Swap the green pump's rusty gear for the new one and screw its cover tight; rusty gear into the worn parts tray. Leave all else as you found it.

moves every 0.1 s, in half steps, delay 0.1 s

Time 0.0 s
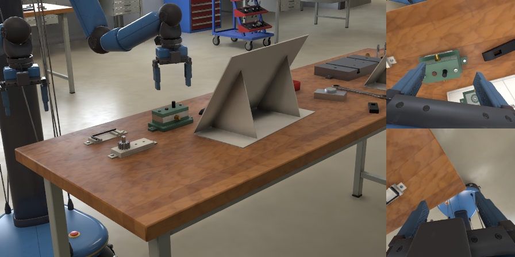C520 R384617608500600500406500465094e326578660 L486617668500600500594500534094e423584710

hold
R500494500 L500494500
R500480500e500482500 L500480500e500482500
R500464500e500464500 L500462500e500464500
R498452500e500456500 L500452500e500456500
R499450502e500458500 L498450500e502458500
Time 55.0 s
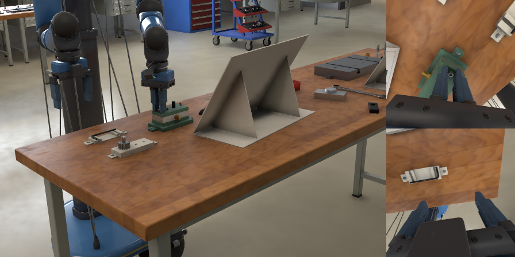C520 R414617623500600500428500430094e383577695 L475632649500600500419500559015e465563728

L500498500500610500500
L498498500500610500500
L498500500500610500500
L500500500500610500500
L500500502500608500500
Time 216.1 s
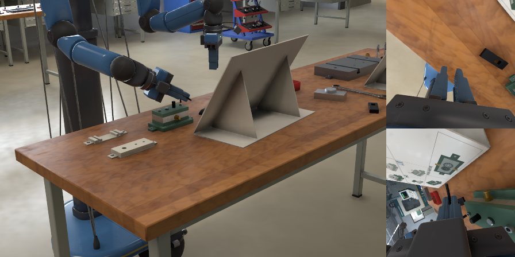C520 R498622653580550534454587481004e395575688 L521616726500600501477501403016e461578774

hold
R500500500
R500502500
R500506500
R500506500500502500500
R496504499500512500500
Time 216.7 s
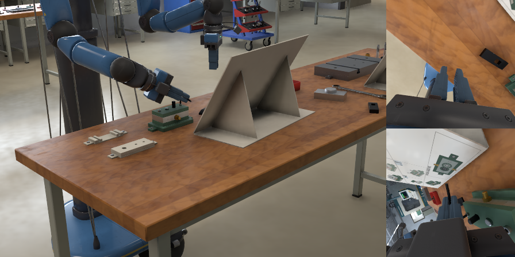C520 R498623653580550533454587481004e395575688 L521616726500600501477501403016e461578774

R489504498498522500500
R487502497498528500500
R487504497500528500500
R487504499500526500500
R487500499500526500500
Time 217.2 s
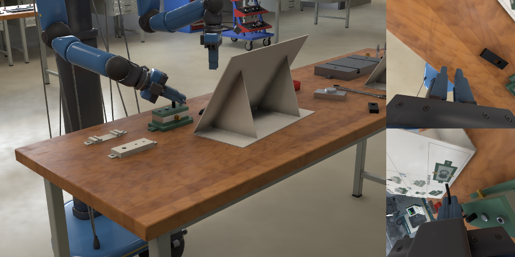C520 R495624652585550515451587491004e388577695 L521616727500600501477501403016e461578774

R487500499500526502500
R488498501500524502500
R492498502500516500500
hold
hold
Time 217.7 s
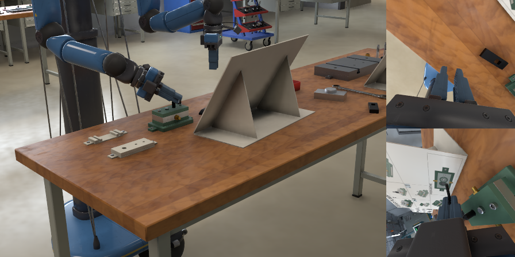C520 R493624652586550497450586500004e380578702 L521616726500600501477501403016e461578774

R494500501502510500500
R488500501502522500500
R486500501500528500500
R486500503500528500500
R486502503502526501500
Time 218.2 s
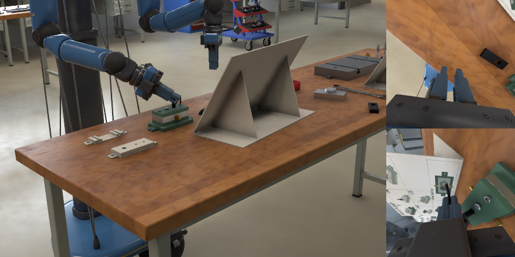C520 R491624652585550483450586508004e376578705 L521616727500600501477501403016e461578774

R486502503502526501500
R485502506502526500500
R487500505502524500500
R491500504502514500500
hold
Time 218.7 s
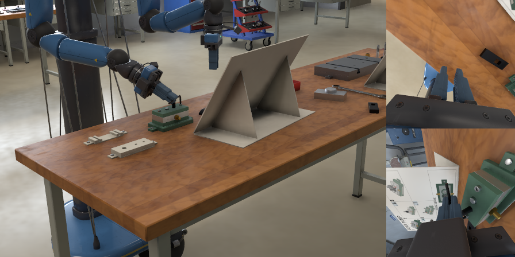C520 R488624653579550465454587519004e371577706 L521617727500600501477501403016e461578774

hold
hold
R500500502502490501500
R506498501502478501500
R506494501502480500500
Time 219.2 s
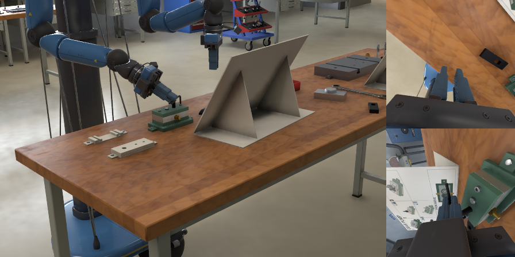C520 R488624652580551469453586517004e371577706 L521616726500600501477501403016e461578774

R502486501
R498468500
R498450499
R495458489500486502500
R491476479501468506500
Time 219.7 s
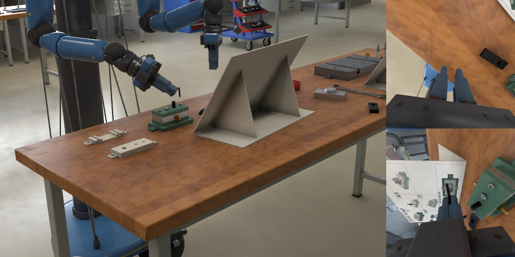C520 R488616652583551475451586514004e371577707 L521616727500600501477501403016e461578774

R489490470501458504500
R488496466500452502500
R486498466500450500500
R482498467500450500500
R483500469500450498500
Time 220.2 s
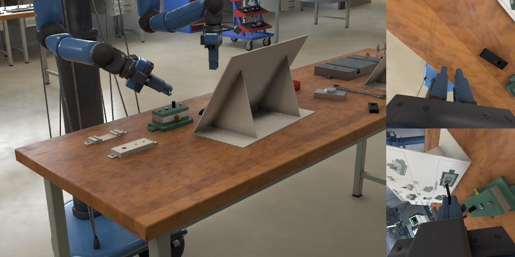C520 R484614643584552515449585490004e385577696 L521616726500600501477501403016e461578774

R483504473501452496500
R487520480501468498500
R493536489
R497528497
R498508500498500500500
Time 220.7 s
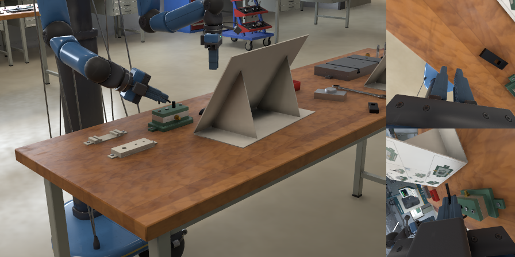C520 R482619638579550536454587480004e392575684 L521616726500600501477501403016e461578774

hold
R500500502
R502502500
R500510500500502500500
R498518500
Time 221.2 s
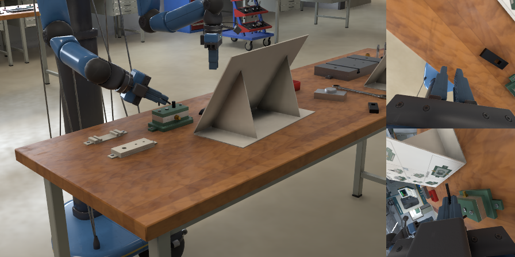C520 R482621638579550535454586479004e392575683 L521616726500600501477501403016e461578774

R498514500498502500500
hold
hold
hold
R500502500
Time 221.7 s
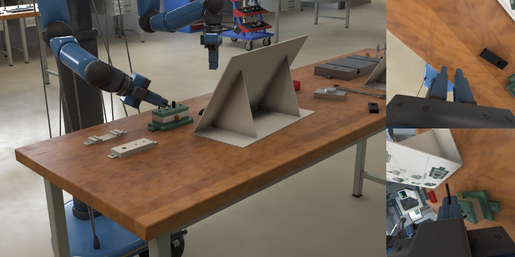C520 R481622638579551534454586479004e392575684 L521616727500600501477501403016e461578774

R500504500
R500504500
R500506500500502500500
R496506499500512500500
R489504496500522500500
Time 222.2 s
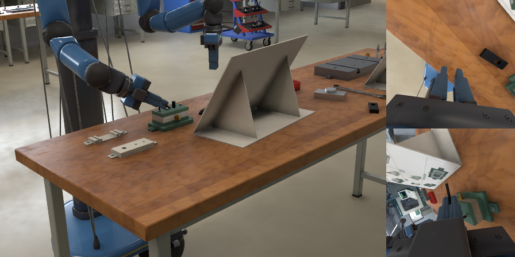C520 R481624638580551533454586480004e392575684 L521616726500600501477501403016e461578774

R487504497500528500500
R487504499498528500500
R487504499498526500500
R487504499500526500500
R487500499502526500500
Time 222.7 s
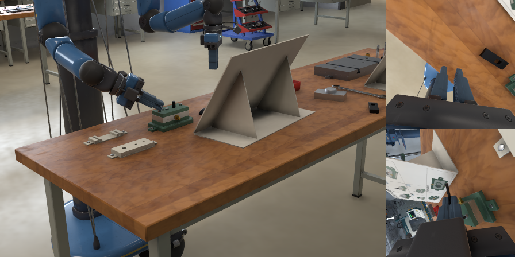C520 R478624637586550509450587493004e384577697 L521616727500600501477501403016e461578774

R488500501500526502500
R492498500500516500500
R496498501
hold
hold
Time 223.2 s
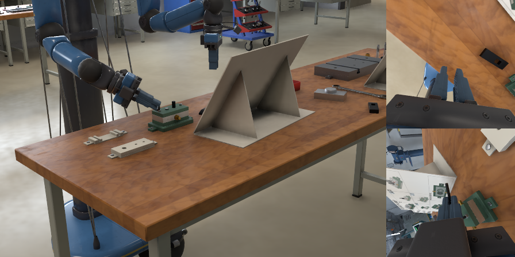C520 R477624637587550498450587499004e380578702 L521616727500600501477501403016e461578774

R492500502502512501500
R488500501500522502500
R486502501500526500500
R486502503500526500500
R486502503502526501500
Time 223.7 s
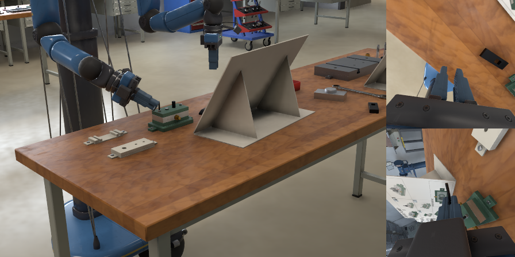C520 R474624637585550482451587508004e375577708 L521616727500600501477501403016e461578774

R486502503502526501500
R485502506502526501500
R487502505502526500500
R491502504502516500500
hold
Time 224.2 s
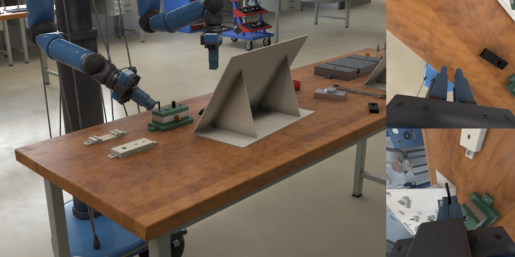C520 R472624637579550465454587518004e370576712 L521616727500600501477501403016e461578774

hold
R502502501502488501500
R506498501502476501500
R506494501500482500500
R502486501500492500500
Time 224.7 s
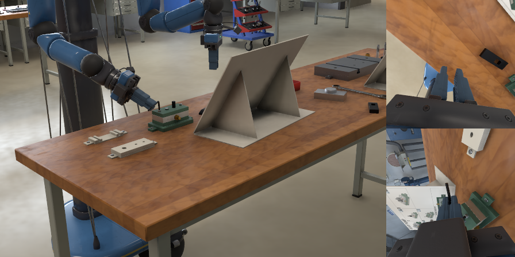C520 R473624637582550473452586514004e372577711 L521616726500600501477501403016e461578774

R500466502
R496450501497498503500
R485460499478488513500
R474478496458476524500
R466494494444466534500
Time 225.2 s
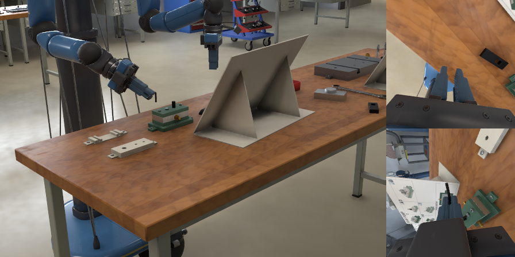C520 R470615637581553474445583500004e371577712 L521616727500600501477501403016e461578774

R462502495437460539500
R460504495436456542500
R458504495439452545500
R456504496441450545500
R457502493443448544500
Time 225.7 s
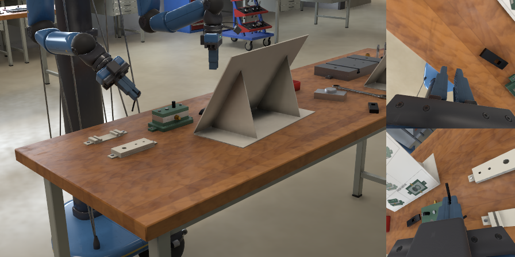C520 R459616635569566470435539435004e370576715 L521616727500600501477501403016e461578774

R457502493445446546500
R458504495447444547500
R458504495449442547500
R458504495453442546500
R458502495456440547500
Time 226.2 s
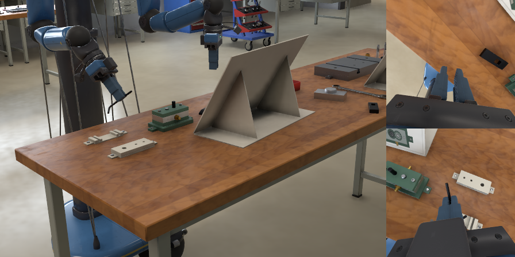C520 R448617634555577467477476406004e369576718 L521616726500600501477501403016e461578774

R458504495458438549500
R462506496462436548500
R464510496466436547500
R470520497474448537500
R475534498483466524500
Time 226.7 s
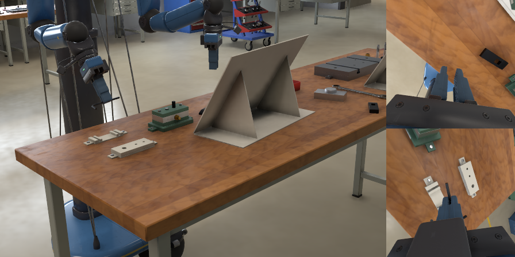C520 R437619633540585466547449428004e369575719 L521616727500600501477501403016e461578774

R483560498491482512500
R494580499497494505500
R498580500
R498566500
R500536500
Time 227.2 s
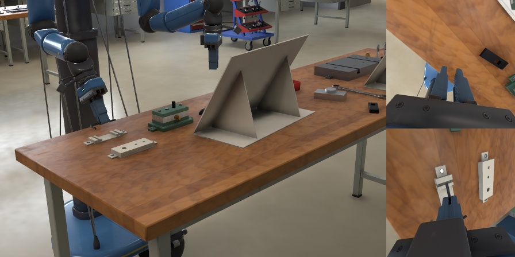C520 R434637632536586465559450437004e369575719 L521616727500600501477501403016e461578774

R500510502
hold
hold
R498510500
R498520499
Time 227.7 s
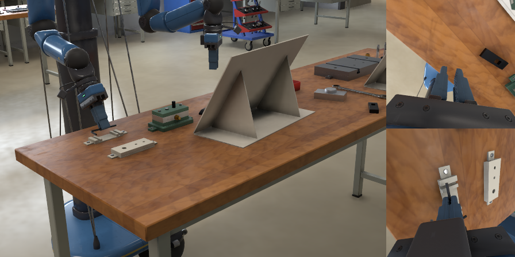C520 R434641633536586465559450437004e369575718 L521616727500600501477501403016e461578774

R500516498
R500510500
hold
hold
R498504500500500502510
hold
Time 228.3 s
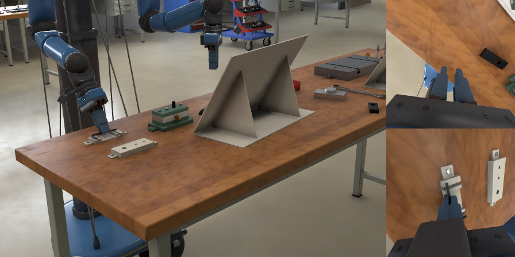C520 R434643632537586465559449437004e370576718 L521616727500600501477501403016e461578774

hold
hold
R500496500
R497486505
R492474510498500500526
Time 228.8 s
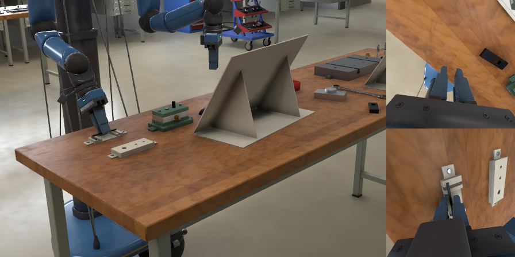C520 R434644632536587465559450437014e370576718 L521616726500600501477501403016e461578774

R492458508
R497444505
R499426502
R498414500
R498420500
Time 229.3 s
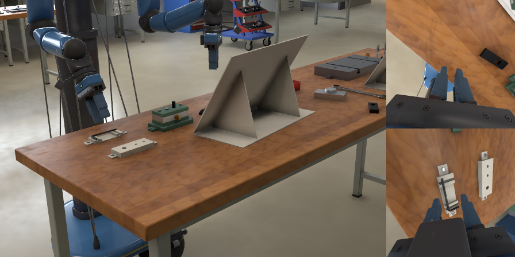C520 R432630634536586464559449437040e367575721 L521616727500600501477501403016e461578774

R500438500
R500466500
hold
hold
hold
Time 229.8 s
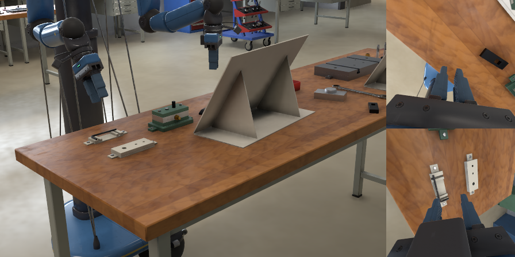C520 R432617634536586464559449437040e367575722 L521616727500600501477501403016e461578774

hold
hold
hold
hold
hold
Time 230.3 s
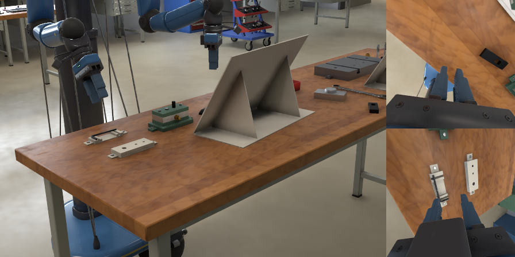C520 R432617634536586464559449437040e367575721 L521616727500600501477501403016e461578774

hold
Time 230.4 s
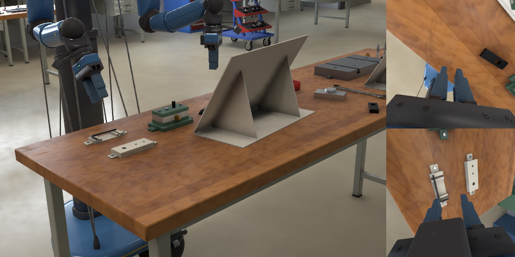C520 R432617634536586464559449437040e367575721 L521616727500600501477501403016e461578774

hold
hold
R500498500
done
